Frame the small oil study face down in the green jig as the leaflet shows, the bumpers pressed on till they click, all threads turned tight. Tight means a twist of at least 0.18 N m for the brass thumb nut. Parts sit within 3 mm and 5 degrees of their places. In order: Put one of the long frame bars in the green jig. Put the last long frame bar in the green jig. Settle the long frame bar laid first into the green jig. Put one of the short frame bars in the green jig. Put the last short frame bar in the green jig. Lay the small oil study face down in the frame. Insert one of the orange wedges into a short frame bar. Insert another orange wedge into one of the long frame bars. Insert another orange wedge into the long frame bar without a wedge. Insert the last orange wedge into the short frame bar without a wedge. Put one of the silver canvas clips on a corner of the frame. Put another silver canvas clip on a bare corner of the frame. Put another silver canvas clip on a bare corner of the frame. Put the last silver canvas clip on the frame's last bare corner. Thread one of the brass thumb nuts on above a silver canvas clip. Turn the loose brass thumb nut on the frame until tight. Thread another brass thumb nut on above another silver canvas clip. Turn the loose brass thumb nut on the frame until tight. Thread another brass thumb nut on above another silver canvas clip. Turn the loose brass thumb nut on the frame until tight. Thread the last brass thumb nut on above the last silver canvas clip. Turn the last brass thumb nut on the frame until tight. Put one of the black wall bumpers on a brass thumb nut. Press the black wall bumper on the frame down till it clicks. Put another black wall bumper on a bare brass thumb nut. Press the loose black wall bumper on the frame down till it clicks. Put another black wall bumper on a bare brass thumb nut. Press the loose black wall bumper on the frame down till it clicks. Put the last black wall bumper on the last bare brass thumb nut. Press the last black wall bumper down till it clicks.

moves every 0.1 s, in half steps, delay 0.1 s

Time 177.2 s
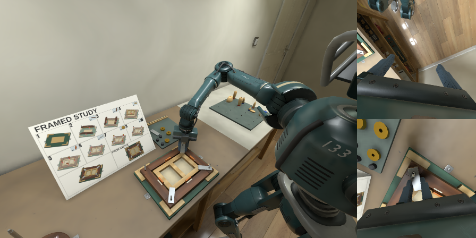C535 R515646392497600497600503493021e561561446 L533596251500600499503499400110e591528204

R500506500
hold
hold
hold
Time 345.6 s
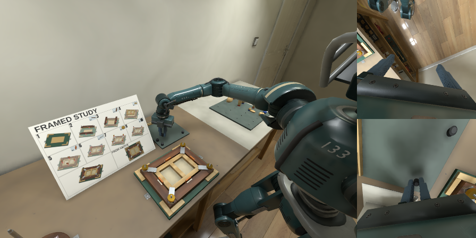C535 R491645418500600501597501475015e562580446 L533596251500600499503499400110e591528205

R583456434499470498500
R577462436499472498500
R565472447499476498500
R551482458499482498500
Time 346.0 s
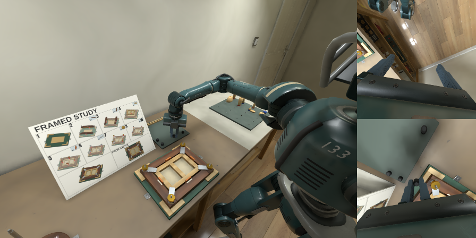C535 R506637407499600501600501494015e567578450 L534596251500600499503499400110e591528205

R539490468499486498500
R526498478499490498500
R515504487499494498500
R508506491
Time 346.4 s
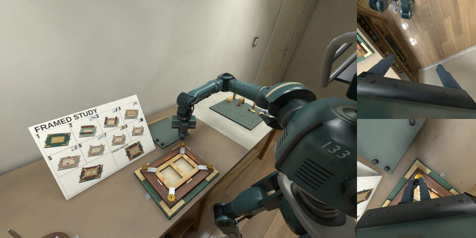C535 R514634400500600500600500504015e569577451 L534596251500600499503499400110e591528205

R503506497
R502506499
R500506500
hold
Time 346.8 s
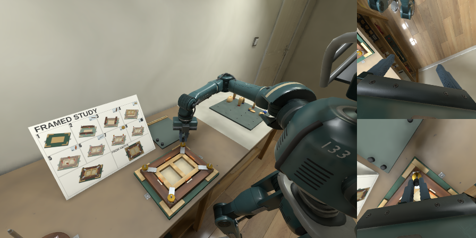C535 R515636399500600500600500506015e570578451 L534596251500600499503499400110e591528205

hold
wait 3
R501504502
R501508502
R503510500
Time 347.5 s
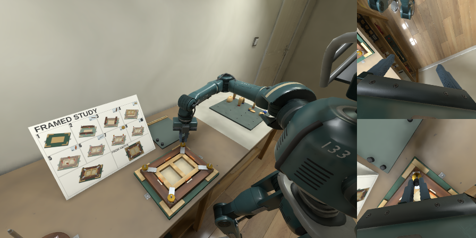C535 R515636399500600500600500506015e569578451 L534596251500600499503499400110e591528205

R500510500
R500510500
R500508500
R500508500e501496502
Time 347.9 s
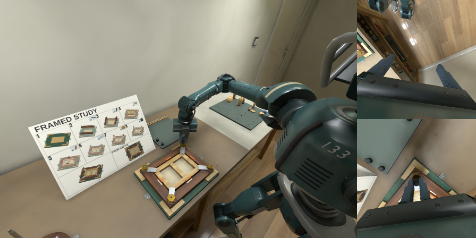C535 R516639399500600500600500506015e570579451 L534596251500600499503499400110e591528205

R500506500e501496502
Re501498502
hold
hold
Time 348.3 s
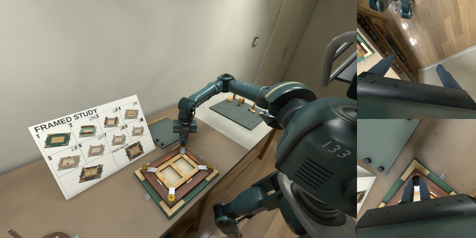C535 R516640399500600500600500506015e570578451 L534596251500600499503499400110e591528205

hold
R500500500501500502510
R500500500501500502509
hold
hold
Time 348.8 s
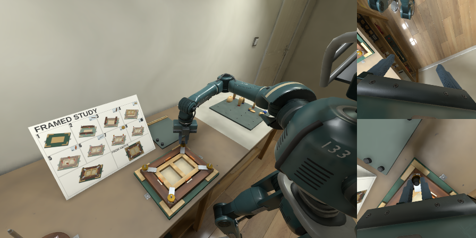C535 R516640399500600500600500506024e570578451 L534596251500600499503499400110e591528205

R500494500
R500484500
R500480500
R500486500
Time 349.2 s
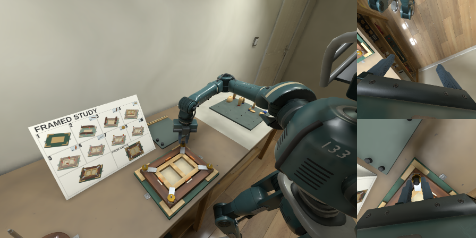C535 R516638399499600500600501506024e570578451 L534596251500600499503499400110e591528205

R500492500
hold
hold
R499500498500500500476
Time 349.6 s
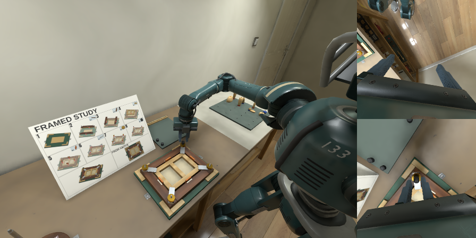C535 R516636399500600500600500506024e570577451 L534596251500600499503499400110e591528205

hold
hold
hold
hold
